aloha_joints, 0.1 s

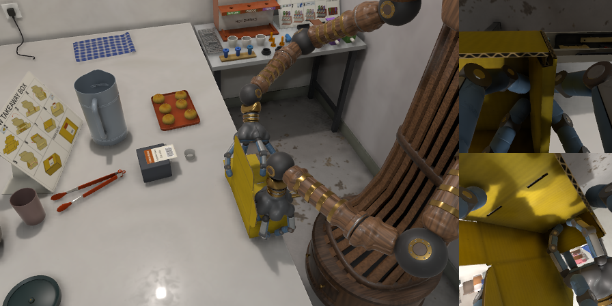R joints 70 54 -106 109 82 -51 -63, 604 -97 829, 16 71 -68, -17 70 69, 153, tips 0 -86 179, 87 0 179, 0 86 179, -86 0 178. L joints 42 57 -100 104 51 -92 21, 605 115 769, 5 7 -100, -71 70 1, 26, tips 0 24 174, 22 1 172, -1 -21 173, -23 1 174. Torso joints 347. Base. Camera 919 797 1836, -18 -70 -69, -97 25 0
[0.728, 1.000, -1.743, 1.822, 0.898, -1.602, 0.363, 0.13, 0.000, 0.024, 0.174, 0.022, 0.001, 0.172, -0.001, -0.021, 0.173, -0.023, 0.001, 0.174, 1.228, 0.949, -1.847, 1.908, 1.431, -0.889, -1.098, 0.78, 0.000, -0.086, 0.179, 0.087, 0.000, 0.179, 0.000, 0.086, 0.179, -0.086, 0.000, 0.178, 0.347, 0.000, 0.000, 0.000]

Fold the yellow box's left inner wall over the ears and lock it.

[0.731, 1.002, -1.740, 1.831, 0.900, -1.605, 0.365, 0.16, 0.000, 0.028, 0.175, 0.025, 0.001, 0.172, -0.001, -0.026, 0.174, -0.026, 0.000, 0.175, 1.237, 0.935, -1.850, 1.890, 1.457, -0.885, -1.131, 0.86, 0.000, -0.100, 0.177, 0.084, -0.001, 0.179, 0.000, 0.087, 0.178, -0.085, -0.001, 0.178, 0.346, 0.000, 0.000, 0.000]
